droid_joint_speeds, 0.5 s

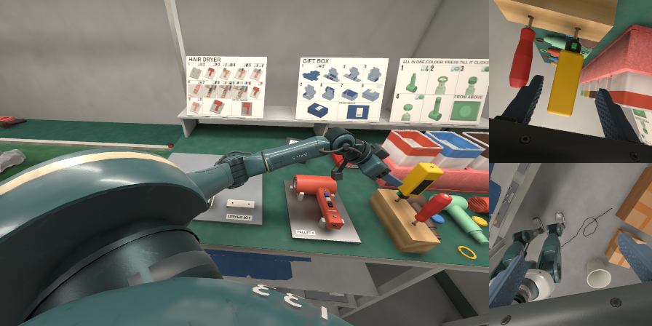R joints 5 119 30 122 -47 100 -138, 281 -308 374, 0 0 -100, 0 -100 0, 110. L joints 56 24 -48 82 -116 49 -11, 648 31 189, 57 -65 -50, 76 66 1, 64. Torso joints 502. Base. Head 47 39. Camera 88 63 521, 53 57 -63, 73 -68 0

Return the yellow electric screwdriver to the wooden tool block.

done
